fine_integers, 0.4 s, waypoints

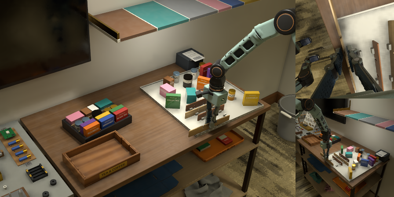R 550 130 51, 1 4 -100, 100 -3 1, 14. Base. Camera -433 1237 1163, 66 -50 -56, -59 -81 3
54956,13023,5138,-22398,-21733,-476,1433,0,0,0

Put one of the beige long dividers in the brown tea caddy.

54938,13016,5102,-22398,-21733,-483,0,0,0,0
